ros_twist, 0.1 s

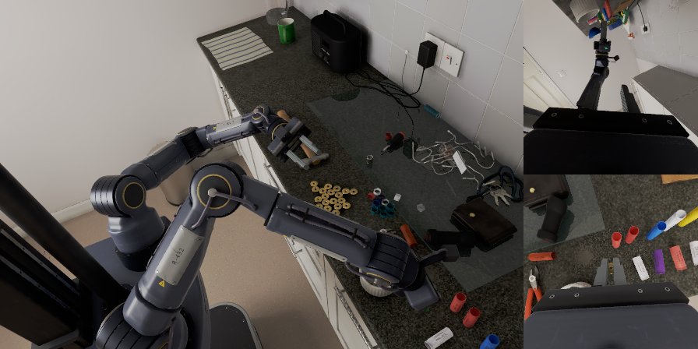R 646 -328 78, 51 -11 -86, -21 -98 1, 8. L 553 38 210, 16 -99 5, 86 17 49, 36. Camera 307 -559 844, 13 68 -72, 92 -35 -17

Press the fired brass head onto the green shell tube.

right_twist: {linear: {x: 0.003, y: -0.002, z: -0.020}, angular: {x: 0.00, y: 0.00, z: 0.00}}
right_gripper: {position: 0.009}
left_twist: {linear: {x: 0.000, y: 0.000, z: 0.000}, angular: {x: 0.00, y: 0.00, z: 0.00}}
left_gripper: {position: 0.036}
